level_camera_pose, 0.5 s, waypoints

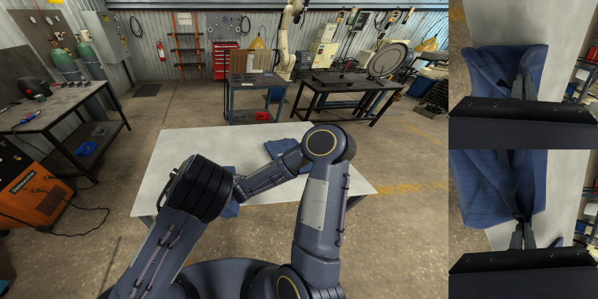R 50 658 439, -4 77 63, -5 -63 77, 4. L -147 659 427, -4 78 63, -4 -63 78, 4. Base. Camera 1608, 0 68 73, 100 0 0
R512665360496577563495437577004 L463665357496578563496437578004 B500500500

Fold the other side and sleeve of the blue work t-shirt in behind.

R513671354496577564495436576001 L464672351496577564496436577002
